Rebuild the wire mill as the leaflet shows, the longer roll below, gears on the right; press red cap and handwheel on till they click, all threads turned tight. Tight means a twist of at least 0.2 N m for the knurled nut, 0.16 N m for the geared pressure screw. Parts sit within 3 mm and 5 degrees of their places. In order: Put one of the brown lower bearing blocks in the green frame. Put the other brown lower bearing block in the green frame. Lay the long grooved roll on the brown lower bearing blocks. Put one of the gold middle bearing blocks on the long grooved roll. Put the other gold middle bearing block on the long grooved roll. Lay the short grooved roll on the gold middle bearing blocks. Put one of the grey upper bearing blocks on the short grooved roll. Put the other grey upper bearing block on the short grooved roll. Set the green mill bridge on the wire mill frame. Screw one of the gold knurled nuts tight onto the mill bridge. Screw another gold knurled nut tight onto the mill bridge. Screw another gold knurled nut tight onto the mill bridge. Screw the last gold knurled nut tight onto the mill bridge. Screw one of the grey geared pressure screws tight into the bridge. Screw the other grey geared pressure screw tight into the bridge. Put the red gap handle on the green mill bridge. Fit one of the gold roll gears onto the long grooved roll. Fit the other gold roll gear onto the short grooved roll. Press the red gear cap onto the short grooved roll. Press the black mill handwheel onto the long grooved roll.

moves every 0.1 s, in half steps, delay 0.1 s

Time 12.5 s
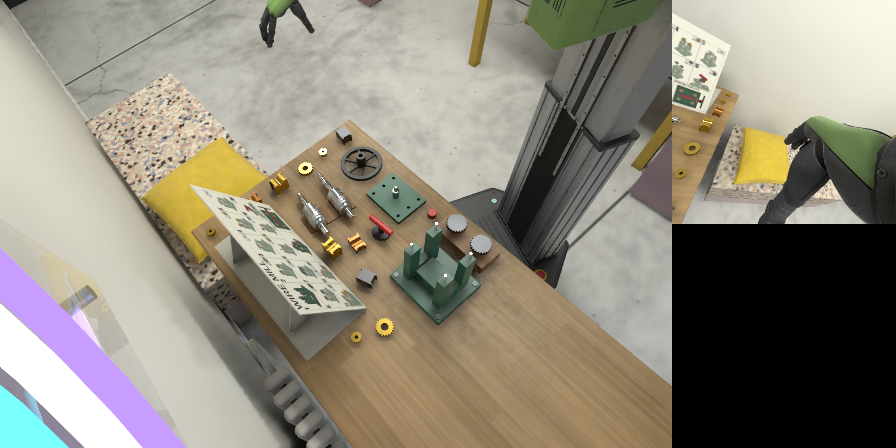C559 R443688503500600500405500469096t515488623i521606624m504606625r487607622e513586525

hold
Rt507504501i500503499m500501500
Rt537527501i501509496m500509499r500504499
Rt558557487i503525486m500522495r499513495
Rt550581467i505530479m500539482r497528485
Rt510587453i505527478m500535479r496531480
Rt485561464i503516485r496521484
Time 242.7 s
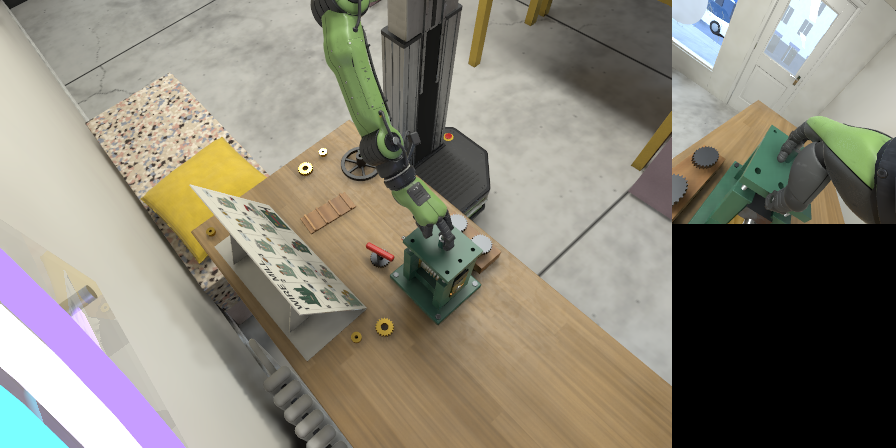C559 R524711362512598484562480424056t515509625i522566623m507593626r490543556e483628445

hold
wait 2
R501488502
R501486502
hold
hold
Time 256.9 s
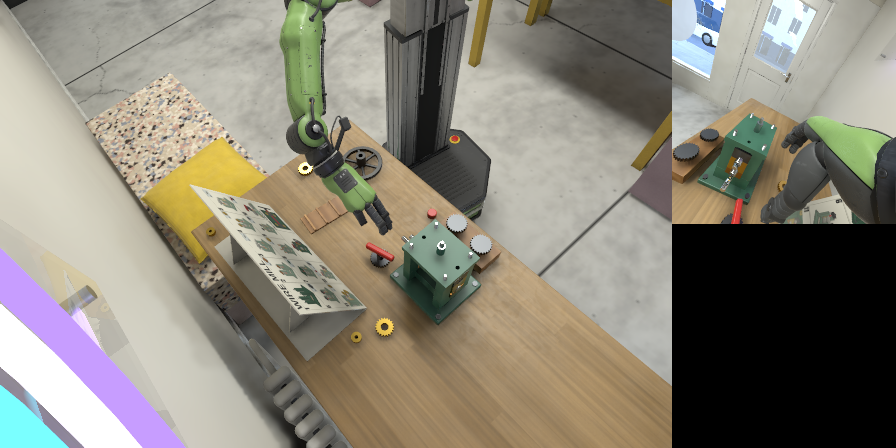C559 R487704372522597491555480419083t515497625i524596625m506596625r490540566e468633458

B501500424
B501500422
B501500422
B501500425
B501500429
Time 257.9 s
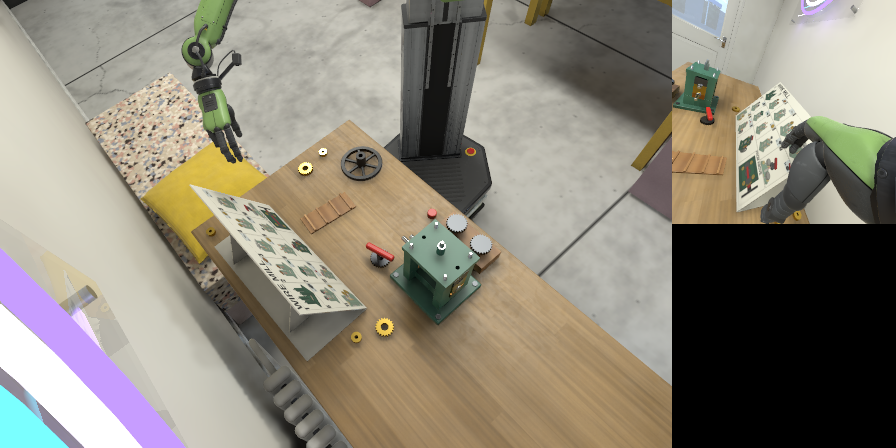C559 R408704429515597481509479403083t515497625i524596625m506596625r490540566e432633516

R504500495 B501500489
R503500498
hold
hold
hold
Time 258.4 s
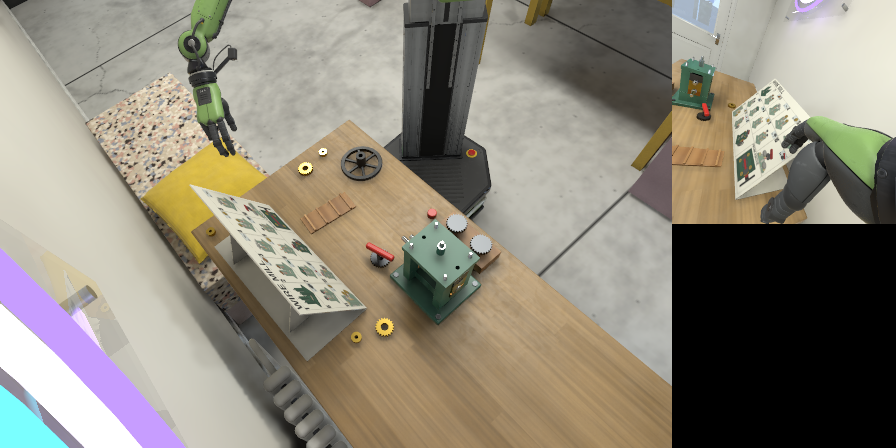C559 R406704431515597481507480402083t515497625i524596625m506596625r490540566e431633518

hold
R507516500497504499500t500506500i500493500m500493500
R516534500493510500500t500511500i500488500m500488500
R525552499487516498500t499510500i500488500m500488500
R533560502485522497500t499510500i500488500m500488500
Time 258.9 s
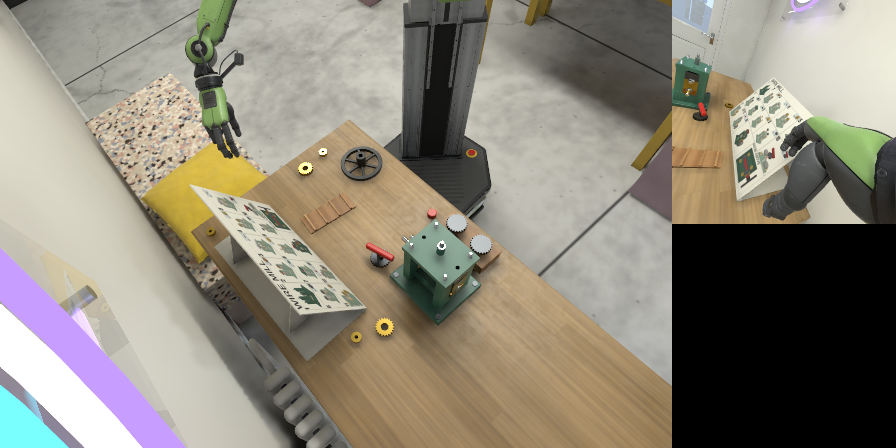C559 R408709431514596477503476403067t516505625i524586625m506587625r490540566e431635520

R539562503486524496500t500510500i500490500m500489500
R541560504487526498500t500509500i500495500m500495500
R542556505487528498500t500498500i500499500
R543554510490528499500t501509499i500493499m500494499r500500499
R540550514492528498500t500502500i500498500m500498500r500500501
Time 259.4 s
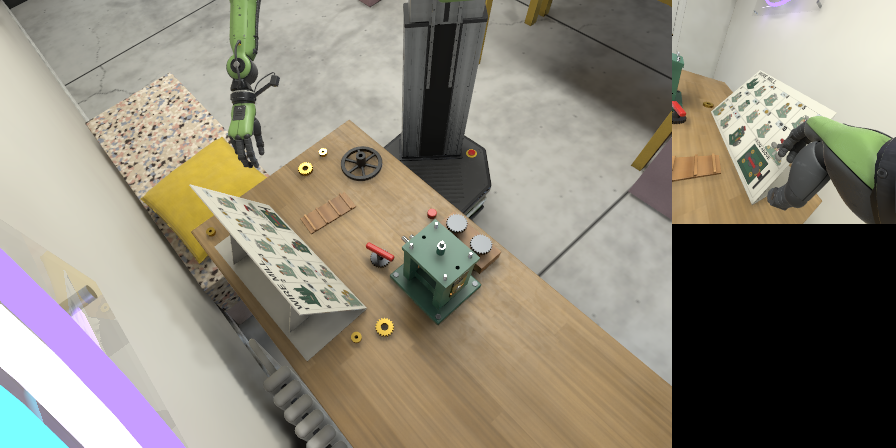C559 R418724431509592463479465409047t515514625i524576625m506577625r490540566e428650532

R540546516494530497500t500501499
R540544521498532497500t499500500r500500501
R541540523501532497500t500501500
R540536525502532499500
R540532525503532498500
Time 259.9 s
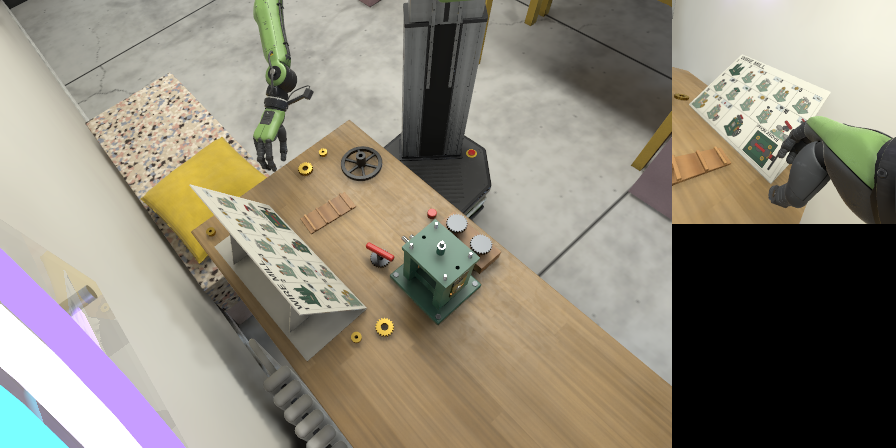C559 R429736436500591459453463420041t515519624i524574625m506574625r490540566e432670543

R540530530507532496500
R539526531509532495500
R540522532510532494500
R541520534512532493500
R539520535517530493500
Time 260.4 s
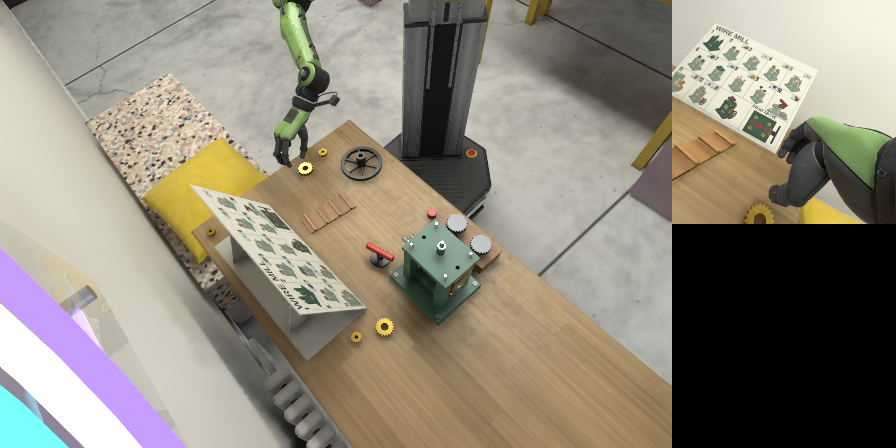C559 R439743445493594467430471435040t515519624i524574625m506574625r490540566e441691548

R536518539519530493500
R537516541520530491500
R540516541522530490500
R543514542525530488500
R542512540525528488500
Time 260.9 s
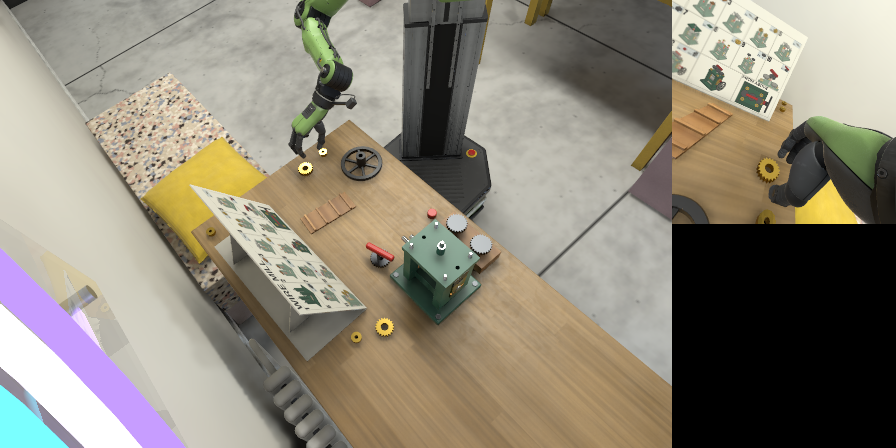C559 R449748456494599486412488454040t515519624i524574625m506574625r490540566e454707547

R535508533520522491500
R525504523514514492500
R513502511509506495500
R504502502503502498500
hold
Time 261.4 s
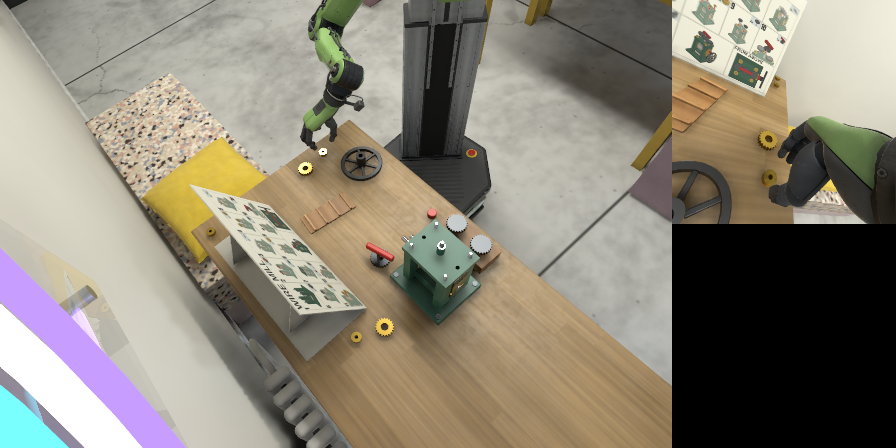C559 R457750463500600500406500466040t515519624i524574625m506574625r490540566e463715543

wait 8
R497500499
hold
R500500500500500500500
hold
hold
R499510498500496500500t500503500i500498500m500499500
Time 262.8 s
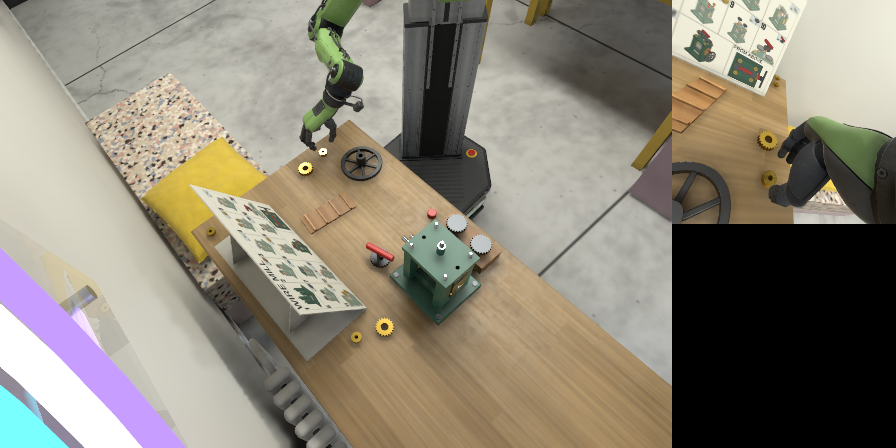C559 R456750463500600500406500466040t515519624i524574625m506574625r490540566e463715543

R497520499500490500500t500509498i500496499m500496499r500500498
R497528499500486500500t500504500i500498500m500498500r500500499
R497532499500484500500t500498500i500501500
R500534500500484500500m500501501r500500501
R500532500500484500500i500501500
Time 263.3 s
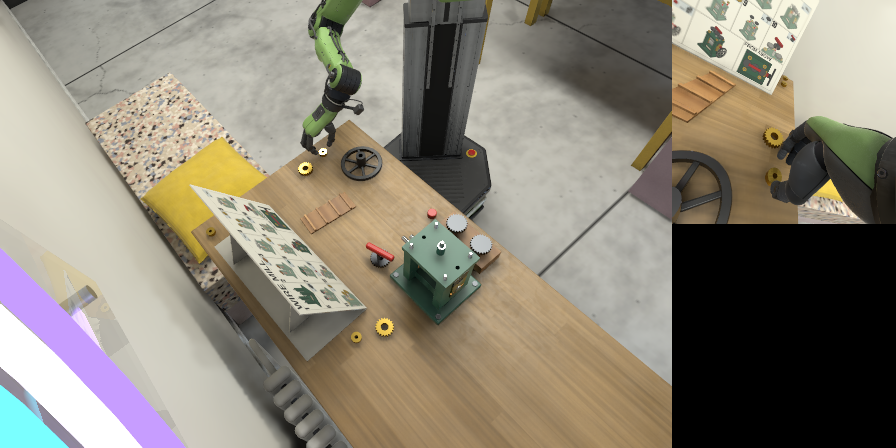C559 R456756462500600500410500456035t515523624i524572625m506572625r490540565e463715547

R502524499500488500500
R501516502500492500500
hold
hold
Rt500504500i500496500m500496500
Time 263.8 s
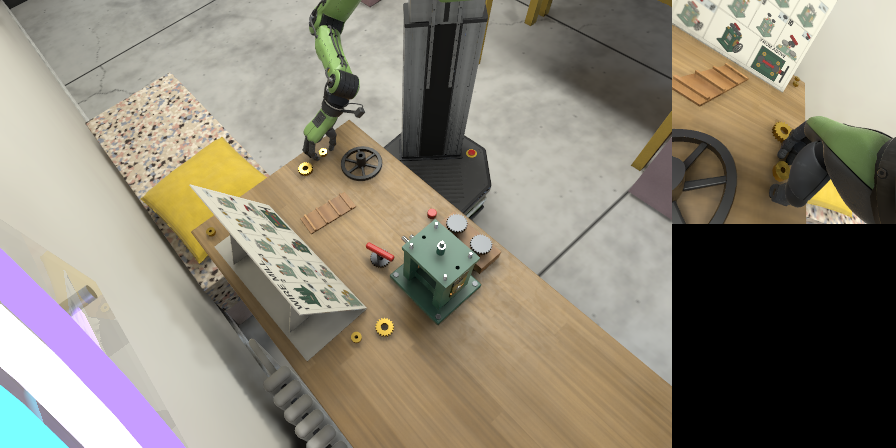C559 R456761463500600500414500449037t515521624i524573625m506573625r490540566e463715549

Rt500512500i500488500m500489500
Rt500504500i500499500m500498499
Rt501510498i499496499m500495498r500500498
Rt501516496i499493498m500492497r500500497
Rt501517496i499490498m500490498r500500497
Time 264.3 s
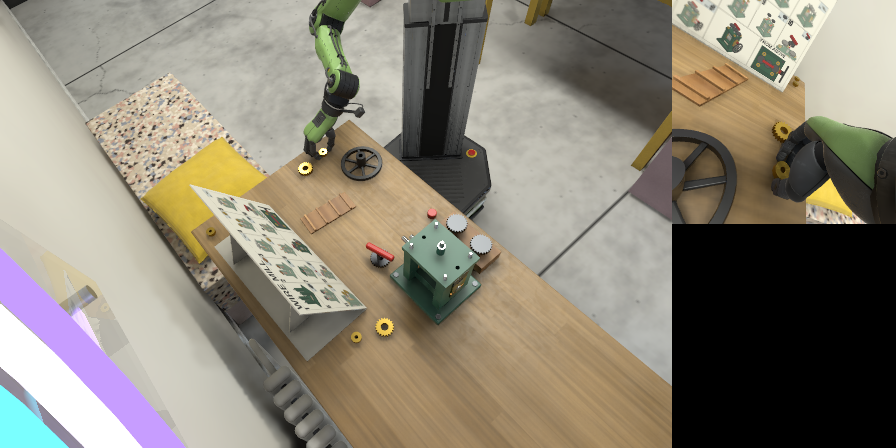C559 R456761463500600500414500449024t515529624i523567625m506567625r490540566e463715549

Rt501513496r500500497
Rt501508498i499495499m500496499r500500497
Rr500500497
Rr500500497
Rr500501497
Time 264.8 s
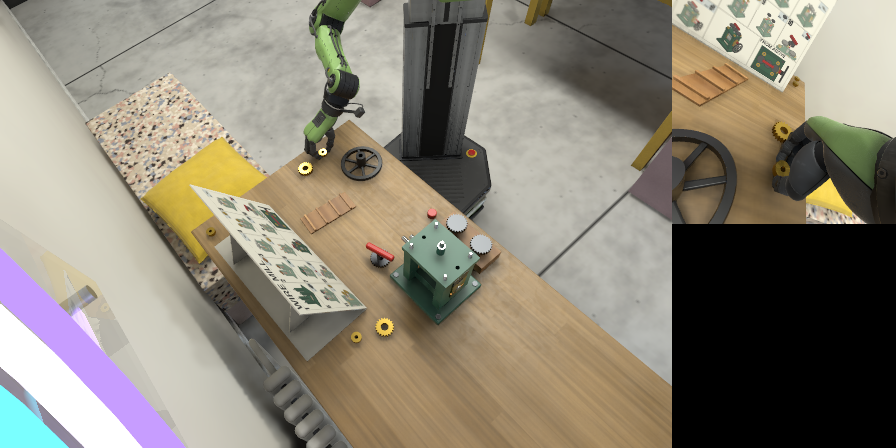C559 R456761463500600500414500449018t515531624i523565625m506564625r490540560e463715549

hold
hold
R500484500500508500500r500501498
R498466497500518500500
R492442479501522502500
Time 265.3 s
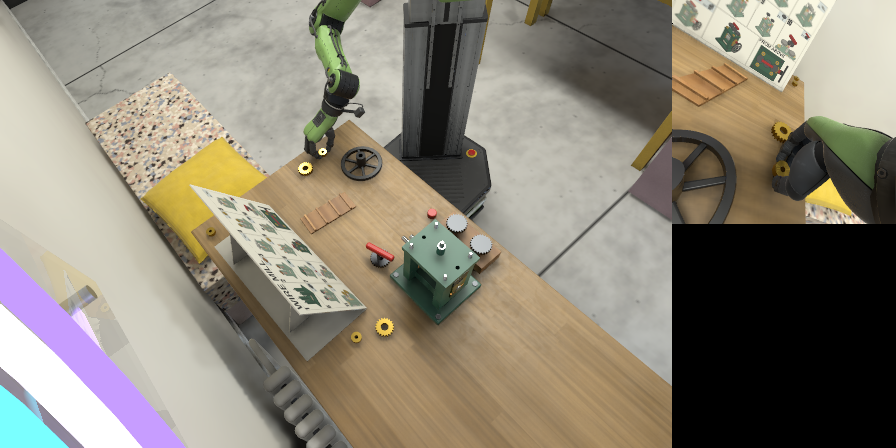C559 R456760463500600500413500451018t516531624i523565625m506564625r490541557e463715548

R484426461503520505500
R472422440506510506500t501510497r500501500
R462424423508500507500t500509497
R459424417508494507500
R460422419507492505500
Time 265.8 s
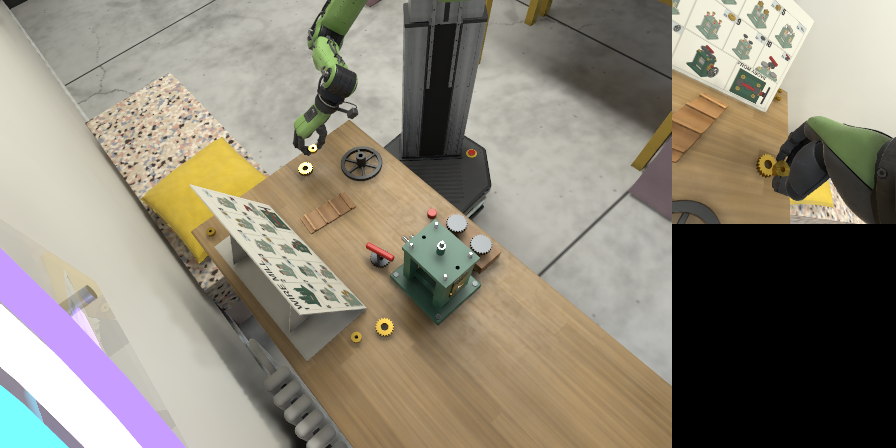C559 R450742450496600504407498462018t516531624i523565625m506564625r490543556e463715529

R460418424508492502500
R461414425509492499500
R462412427508490498500
R464410431507490496500
R466408434506488494500m500495498
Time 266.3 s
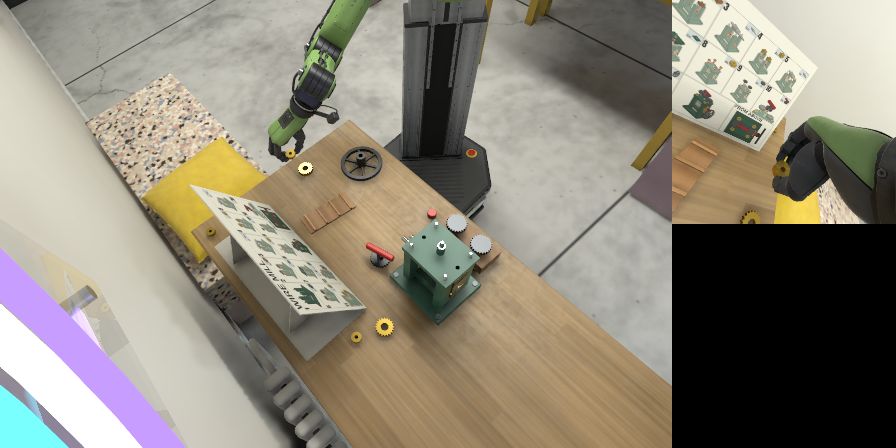C559 R439720430495599512411501455018t515531623i523565625m506564625r490543556e463706501

R468406437507486492500t501511497i500494498
R470400441506484490500t501513496i499493498m500494497
R473398446503482489500t501514496m500493497
R476394451503480489500t502515496i499492498
R478392455500478488500
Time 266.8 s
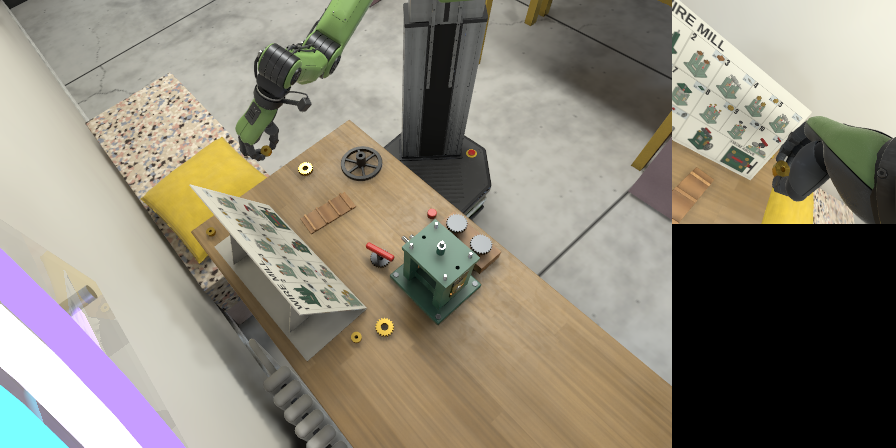C559 R431694413502598518418512444018t515531623i523565625m506563624r490543556e464685478

R483388459498474489500
R487386466495472491500
R490384471492470493500
R490382476490468494500t501512496i499493498m500494498
R494382478487468498500t500510497i499494499m500495499
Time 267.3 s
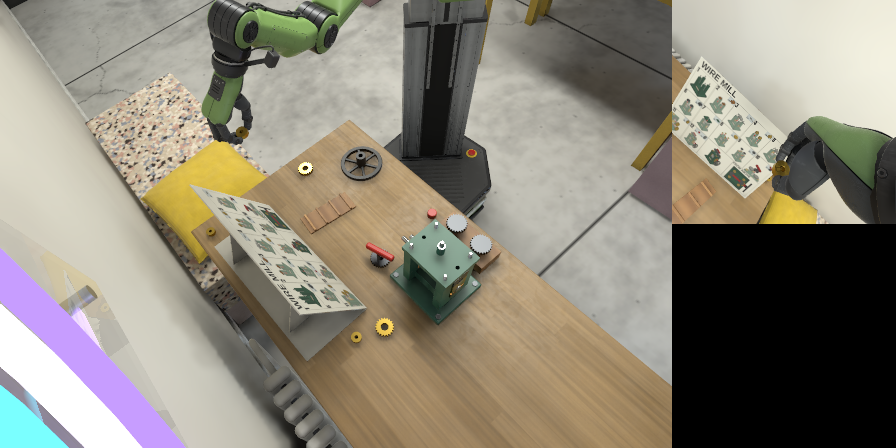C559 R427664403507598517436518426017t516532624i524565625m506563624r490543556e465654466

R497382483484466500500
R501380486481466504500t501509497
R502384492481466507500t501510497
R505408497483474507500t501512496i499493498m499493497
R504440500489482504500t501511497i499494498m499495498
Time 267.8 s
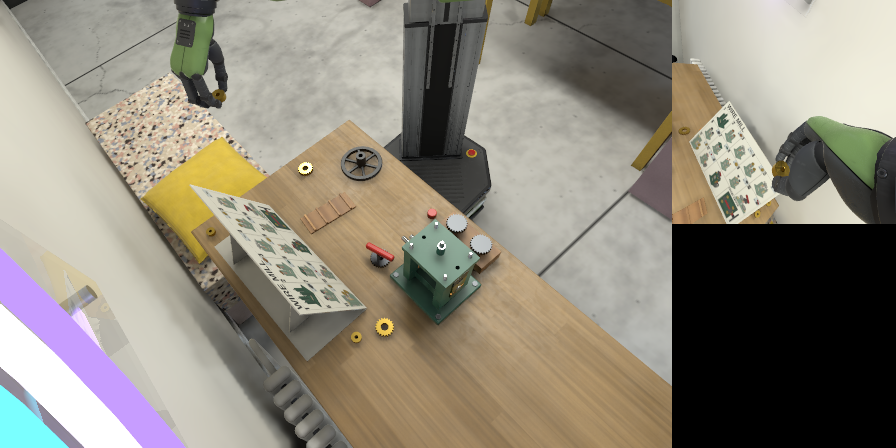C559 R426633399503600505462506408018t516531624i524565626m506563625r490543556e467623469

R502472499t501510497m500495498
R499490498498498501500
hold
hold
hold
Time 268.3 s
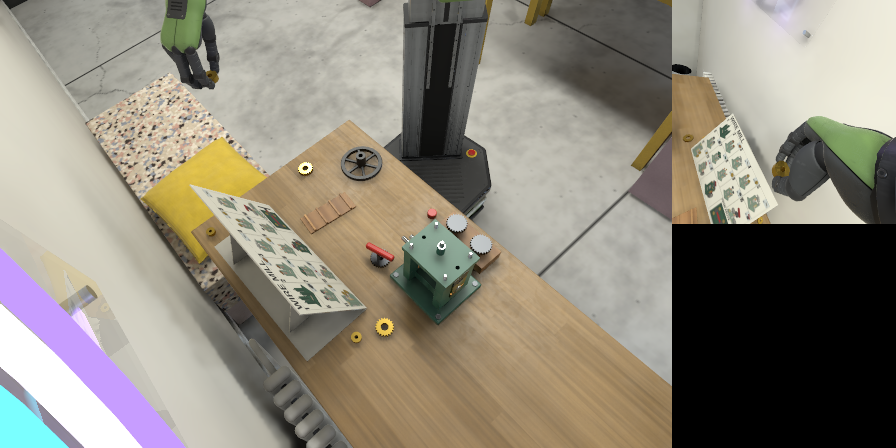C559 R426625398500600500470500405018t516531624i524565625m506563625r490543556e468615472

B500500506
R500500500500500500500 B500500518
B500500533
R507500496 B500500545
R509500495 B500500555
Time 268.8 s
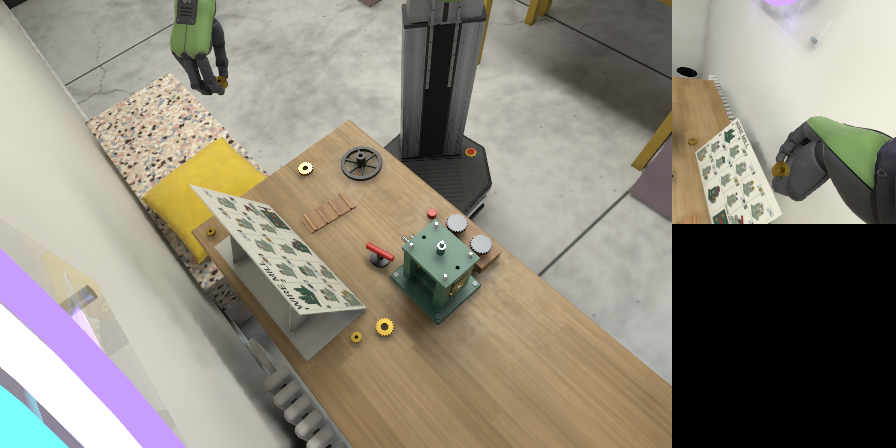C559 R433625393500600500475500403018t516531624i524565625m506563625r490543556e471615468

B500500564
R504498500 B500500571
B500500575
B500500577
B500500576
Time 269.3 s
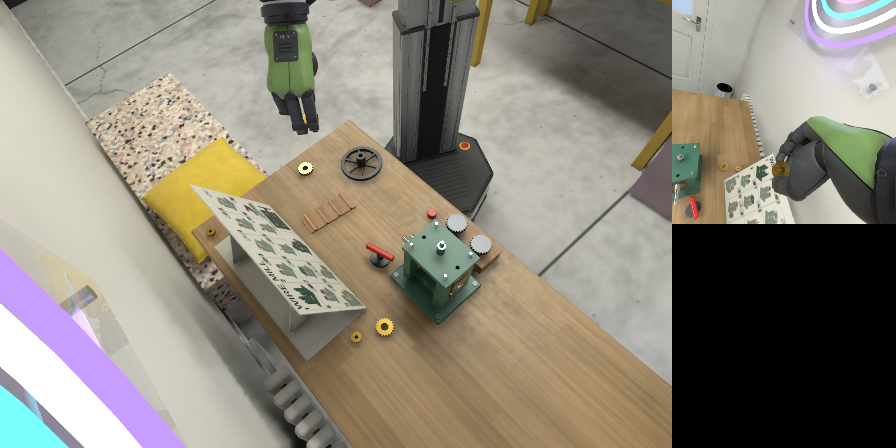C559 R482625365500600500501500400018t516531624i524565625m506563625r490543556e501615446

B500500573
B500500568
B500500561
B500500552
R498500501 B500500540
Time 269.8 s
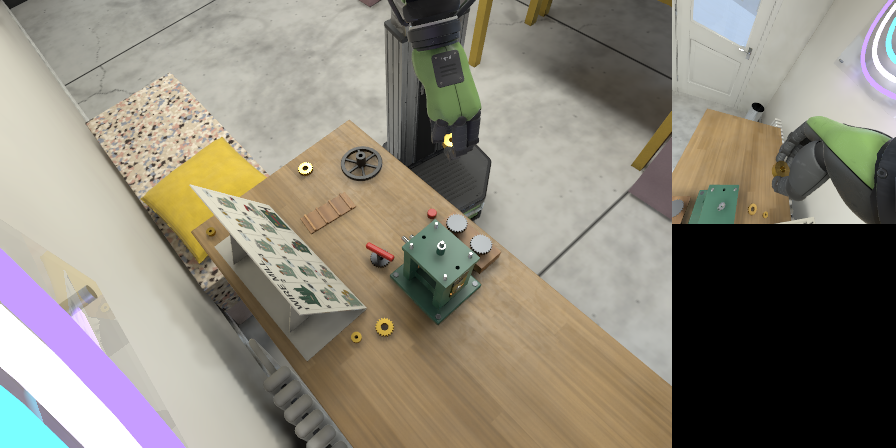C559 R531625352500600500527500404018t516531624i524565625m506563625r490543556e528615436

R496500500 B500500527
B500500514
R491498501
R494498501
hold
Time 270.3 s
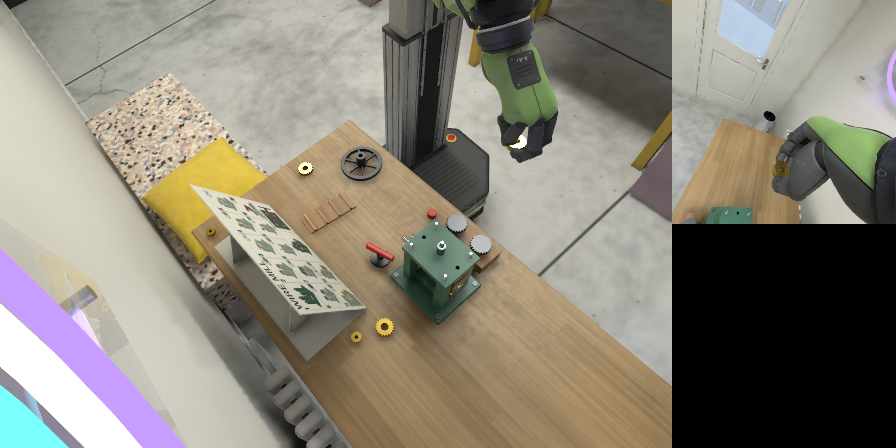C559 R545625351500600500533500406018t516531624i524565625m506563625r490543556e534615435

hold
hold
hold
R498504501
R498512501e500512500
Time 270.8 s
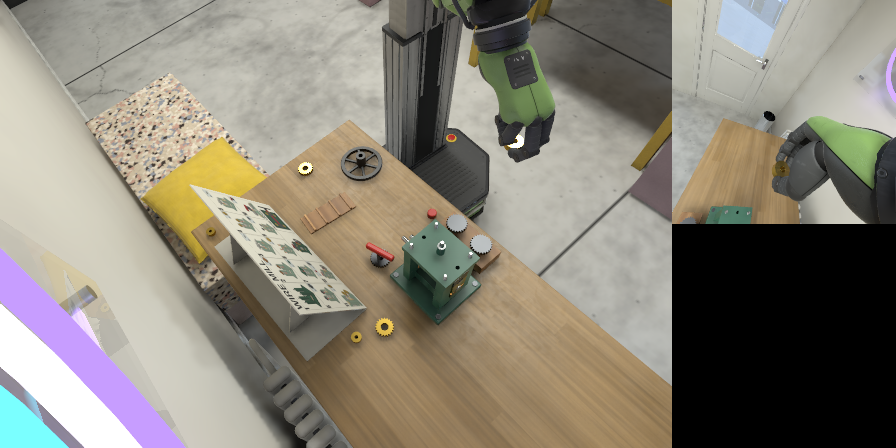C559 R545625351500600500533500406018t516531624i524565625m506563625r490543556e533615435

R500520500e500522500
R501526502e500530500
R501534502e500534500
R501542502e500542500
R501546502e500546500
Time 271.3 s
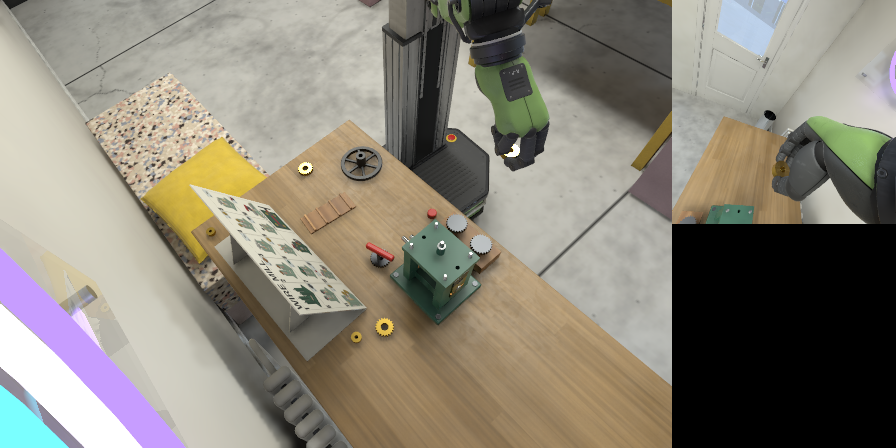C559 R544631351500600500533500406018t516531624i524565625m506563625r490543556e533621435

R501552502e501550497
R501556502t502510498i499495499e501550497
R501554502e501548497
R499546503e500546500
R499546503e500546500
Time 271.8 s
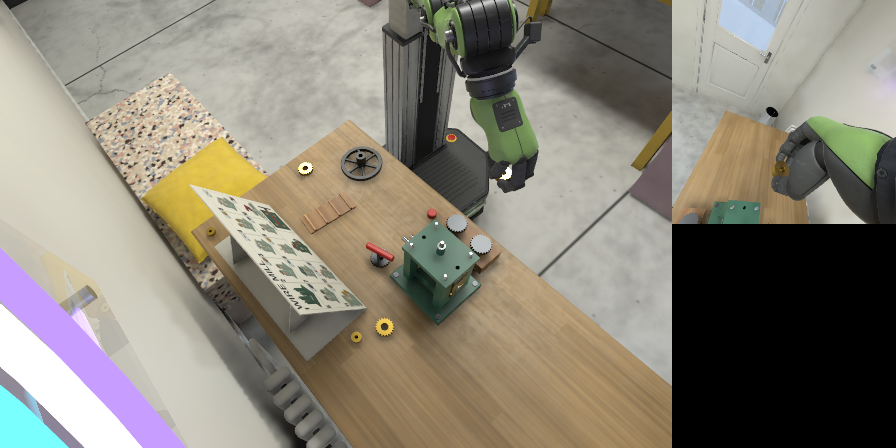C559 R544645351500600501533501406018t516531624i524565625m506563625r490543556e534634435

R499546503e500546500
R501546502e500546500
R501546502e500544500
R499546503e500546500
R499546503e500546500
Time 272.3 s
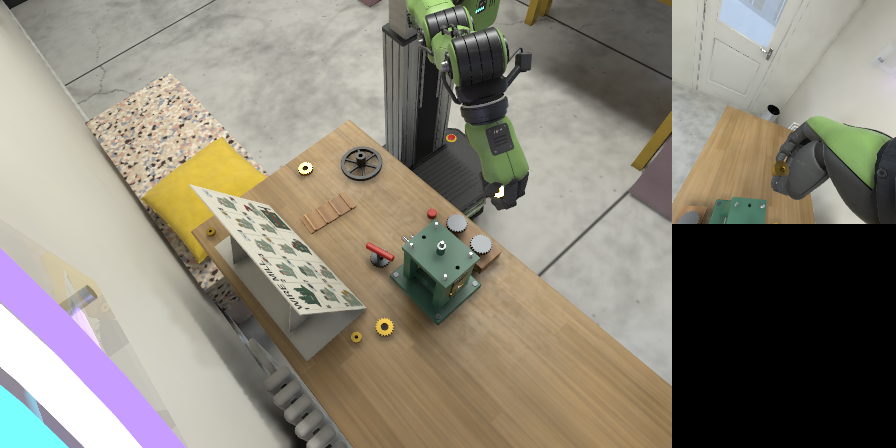C559 R544659351500600501533501406018t517531624i524565626m506563625r490543556e533649435

R499546503e500546500
R501548502e500546500
R501548502e502546499
R502548503e502546499
R500546504e502546499
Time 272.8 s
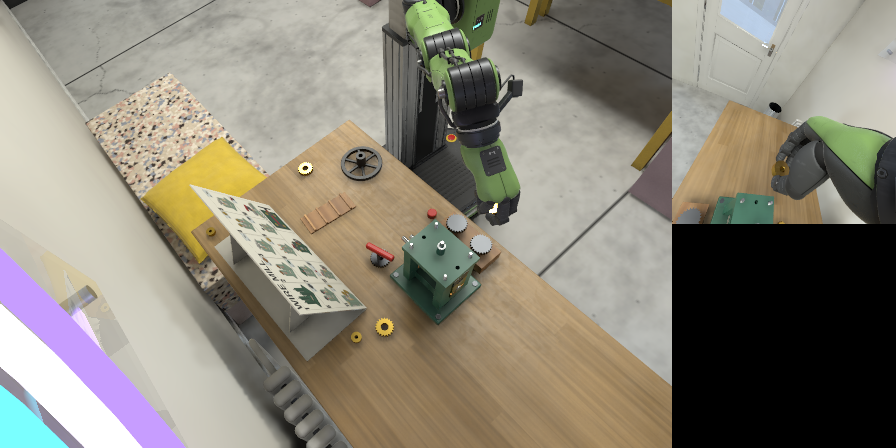C559 R544670351500600501533501406018t517531624i524565626m506563625r490543556e533659435

R499546503t500510497e500546500
R499544503e500546500
R501544502e500544500
R501546502e500546500
R501548502e500546500
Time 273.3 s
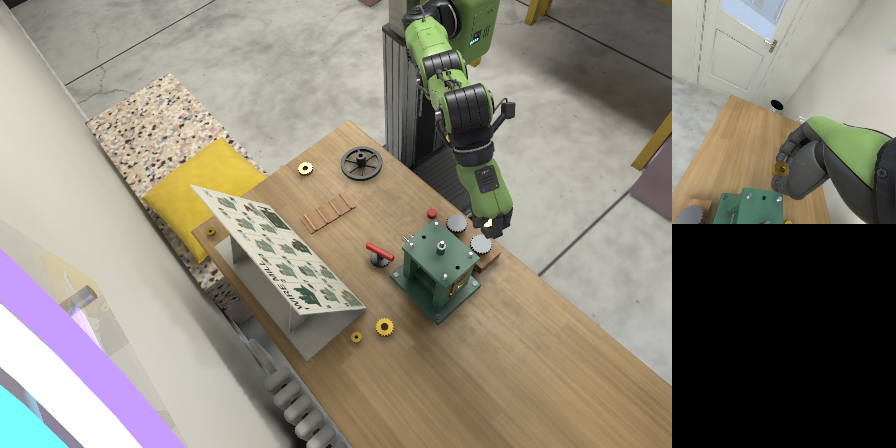C559 R544683351500600501533501406018t516531624i524565626m506563625r490543556e533671435

R499546503e500546500
R499548503e500546500
R499546503e500546500
R501546502e502546499
R501546502e500546500
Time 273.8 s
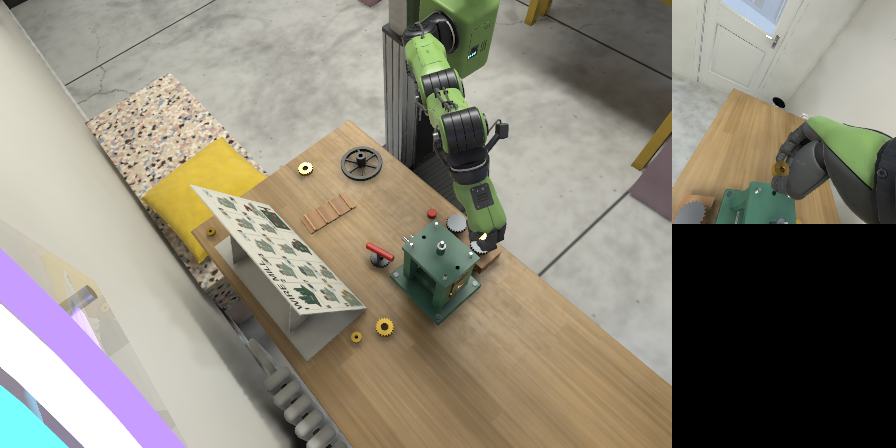C559 R544696351500600501533501406018t516531624i524565626m506563625r490543556e533686435

R501542502e500544500
R501536502e500542500
R501528502e500534500
R501520502e500524500
R501512502e500514500
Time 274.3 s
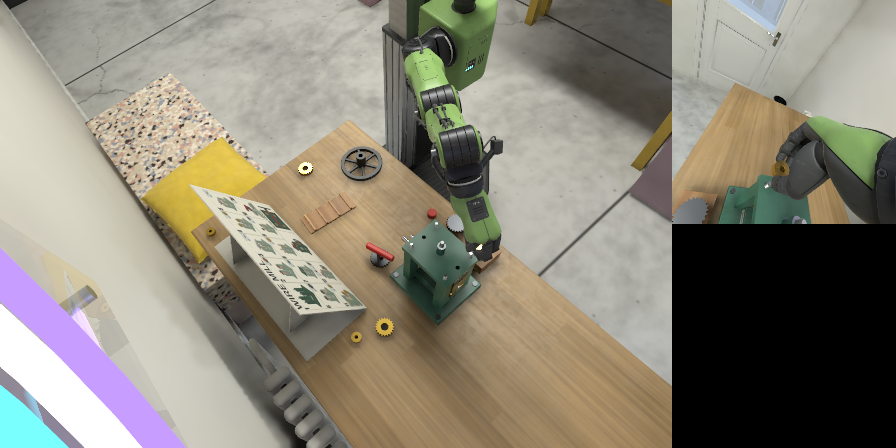C559 R544706351500600500533500406018t516531624i524565626m506563625r490543556e533695435

hold
hold
R500500500500502500500t499510497
R496506500500508500500
R493514500501512502500
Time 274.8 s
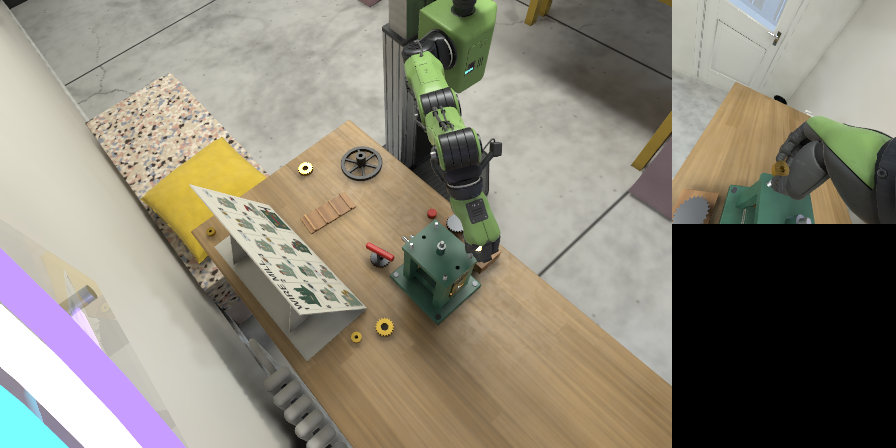C559 R544707351500600500533500405018t516531624i524565626m506563625r490543556e534697435

R493518500501514502500
R493516500500512500500
R494512501502508499500
R497508502502506499500
R501508502500506500500
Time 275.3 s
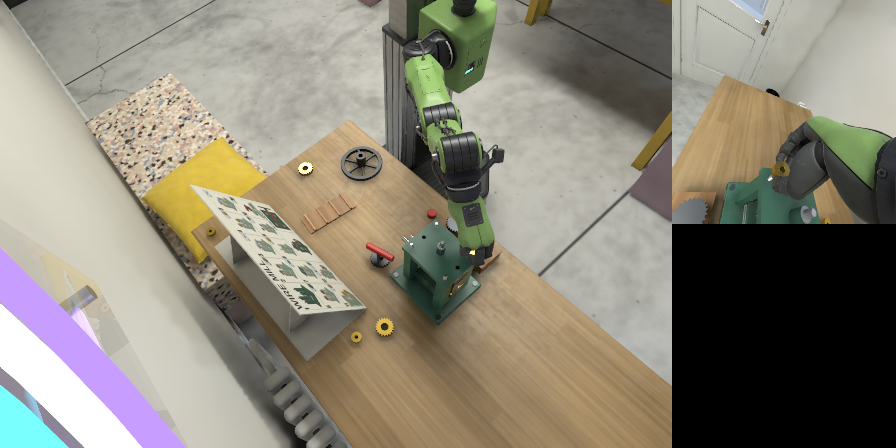C559 R543711351500600501523501403018t515531624i524565626m506563625r490543556e534706432

R501508502
R500506500500502500500
R500502500500502500500
hold
hold
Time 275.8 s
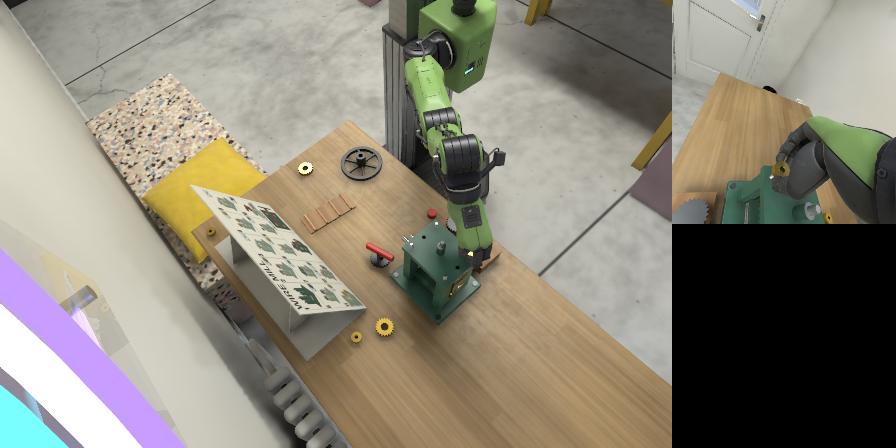C559 R542712351500600501519501402018t515531624i524565626m506563625r490543556e535709431

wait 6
R503498501t502510497
hold
hold
R500500500
hold
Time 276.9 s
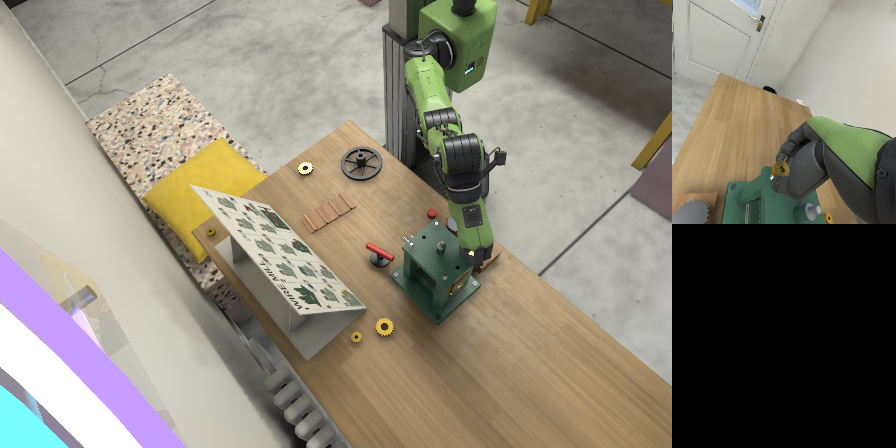C559 R543712351500600501519501402018t516531624i524565626m506563625r490543556e535709431

R500502500
R500502500500502500500
R500504500
R501504502498502501500
R501504502498504501500
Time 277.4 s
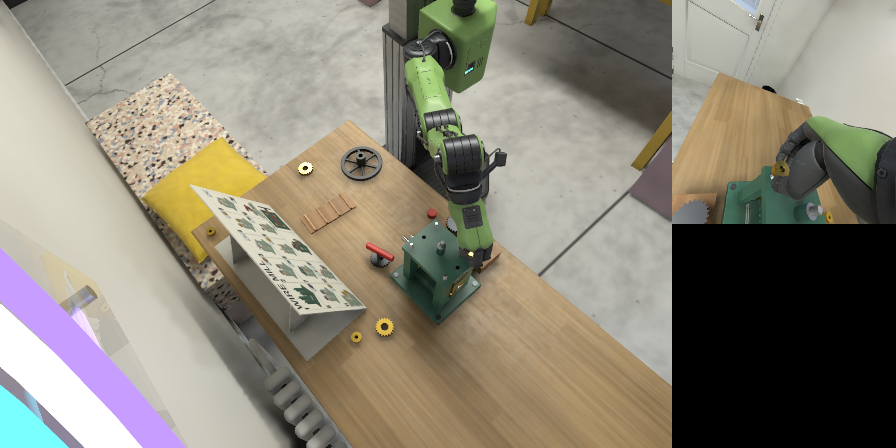C559 R543713351500600501518501402018t516531624i524565626m506563625r490543556e535709431

R501506502
R500508500500504500500
R500508500
R500508500500504500500
R500506500
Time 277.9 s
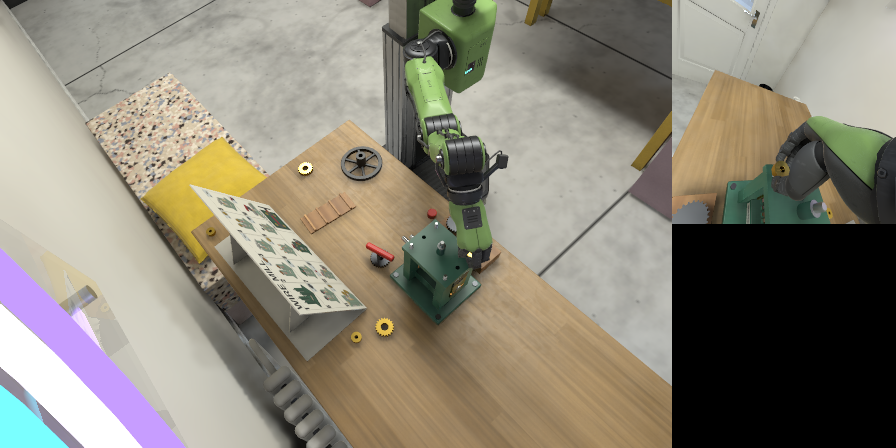C559 R543715351499600500515500401018t516531624i524565626m506563625r490543556e535713430

R502508499500504500500
R502508499
Rt500511497
Rt500512497
Rt500514496m499494497
Rt501515495i500494498
Rt501512497i500495499m500495498
R508500493501498497500t500504499i500499500m501499500
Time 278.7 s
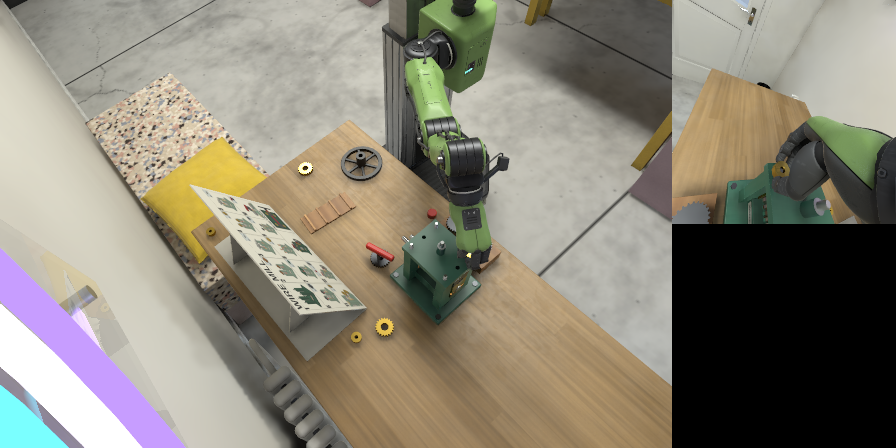C559 R543716351499600500513500401018t516531624i524564625m506562624r490543556e536715430

R516496491t500499500i499501500m501501500
R522498490500496496500t501499500i499503500m500503500
R527500494t502499499i500505500m500504500
R527498519499502503500t502500499i500506500m500505500
R518500543499506505500t501499499m500505500r500498504
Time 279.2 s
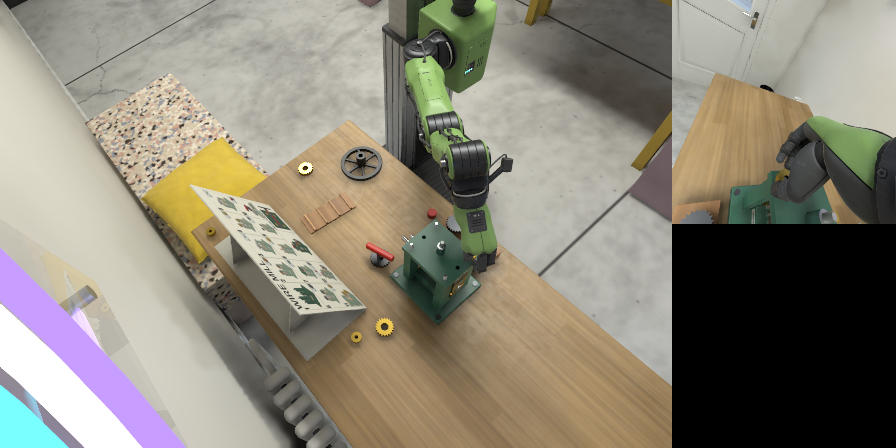C559 R546716350502600501515500401026t515525625i523566625m506565624r490543556e537712430

R492502535500506504500t500498500i500502500m500504501r500497506
R470500513501504502500r500497507
R460500498501504502500r500499506
R454502497501504502500
R452502498501504502500m498492498
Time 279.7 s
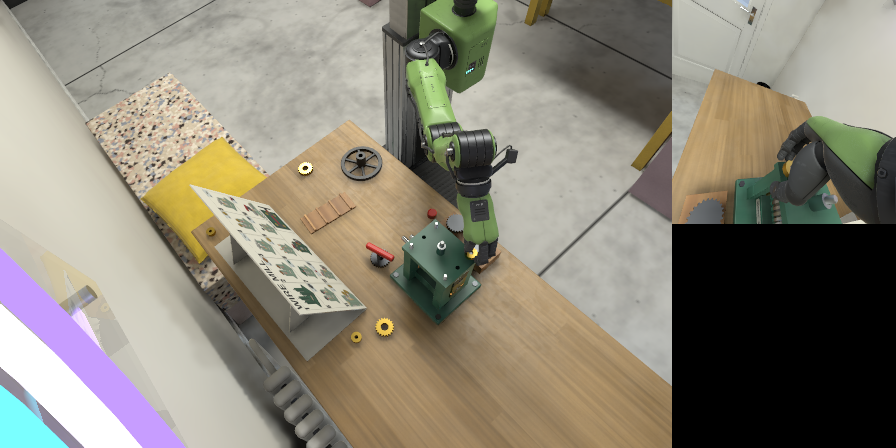C559 R546715355498600499511500401035t516524624i523570625m508577627r490540564e537719429

R457500497m499491498
R472498479501498497500i499493499r500500501
R489496458500492493500i499492499m500500501
R505500453500488488500i500497500m500502501
R522500474i500500501m500502500
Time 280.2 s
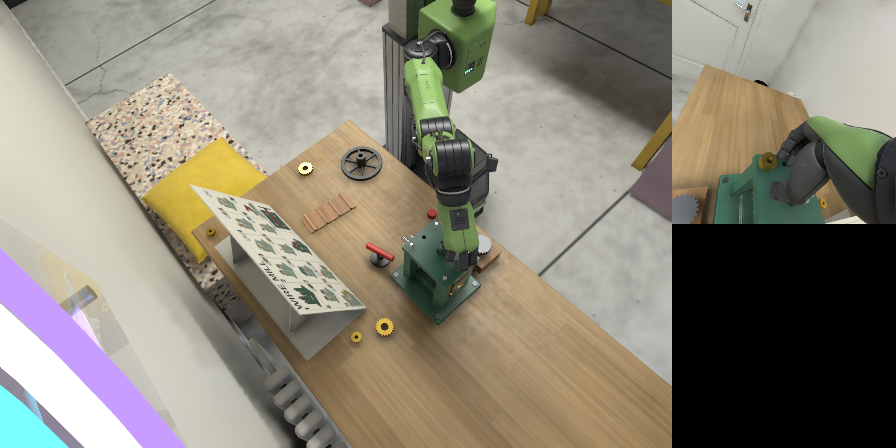C559 R537716350500600500512500401031t516524624i524570625m506568625r490540566e532712430

R534498494499496498500i500501500
R540500502
R543500503t503500501
R548500502500500500500t508503501
R547500505t510508500
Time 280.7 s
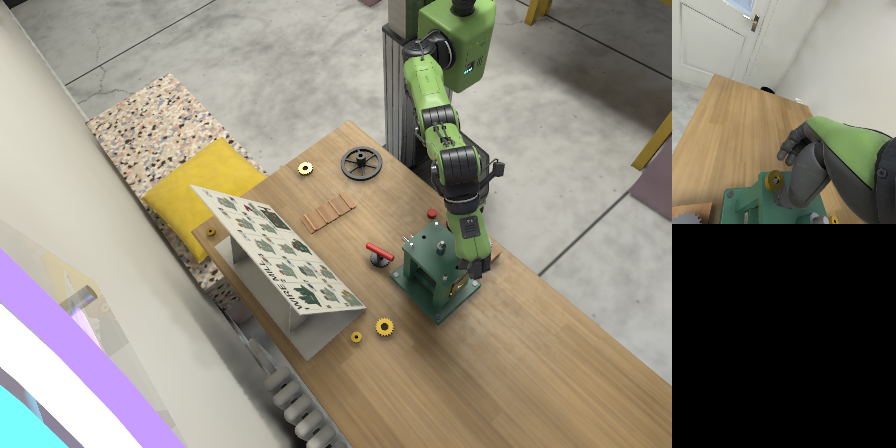C559 R544716347503600500517500401039t507516624i524570625m506570625r490540566e535707431

R527502523500504504500t509512499
R502502547500510507500t502505499
R482500549500510507500t499500500
R471500526500506504500t497498500
R464500505501504502500
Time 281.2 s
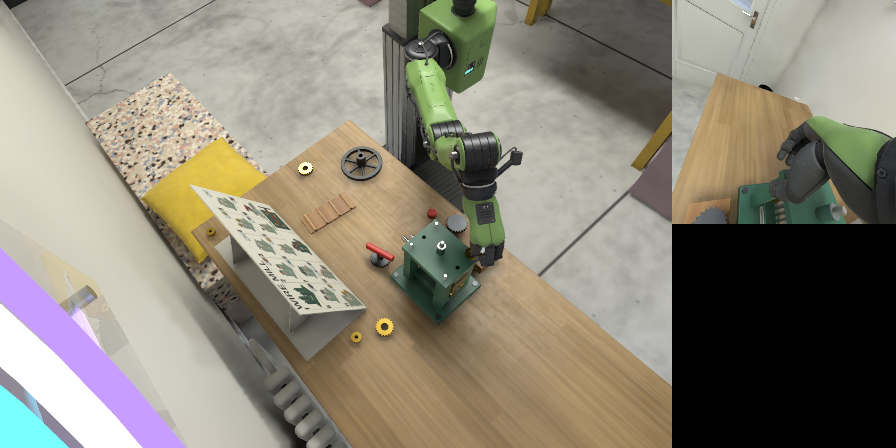C559 R549716355499600499512499401030t517525624i524570625m506570625r490540566e539719429

R457502497503504501500
R452500498501504502500m499493499
R453498499501504502500m499490498
R463498489502500499500m499492498
R479498468501494495500i498491499m500498500
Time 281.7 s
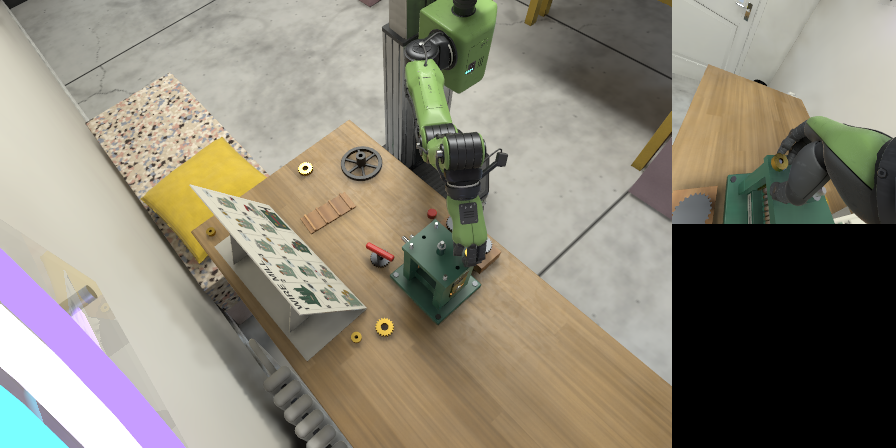C559 R539716354497600500509500400035t515523624i525577626m506569625r490540566e533718429

R495498452499488491500i499493499m500502500
R513500462499490491500i500499500m500503501
R530500485499494494500i500501500
R538498499
R540498502i500501500
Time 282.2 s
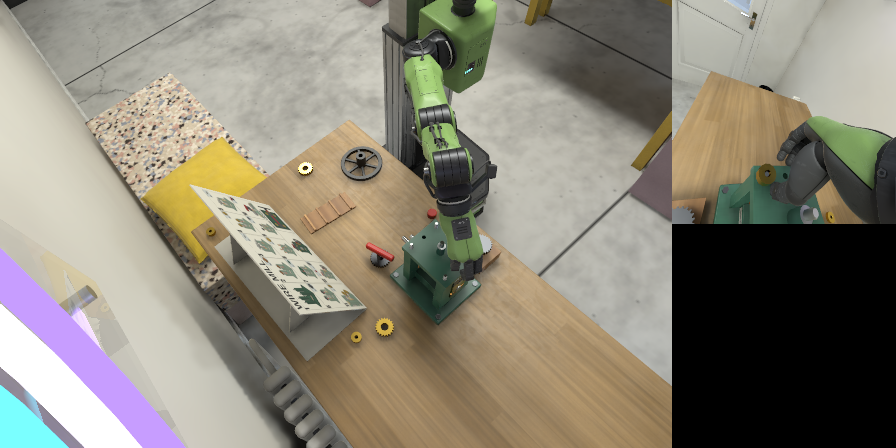C559 R541716347504600501516500401033t511522624i523569625m506571625r490540566e533706432

R544500504t506503501
R549500504t510507500
R538500513499502503500t511512500
R514502536501506506500t506510499
R492502553501510509500t499502500
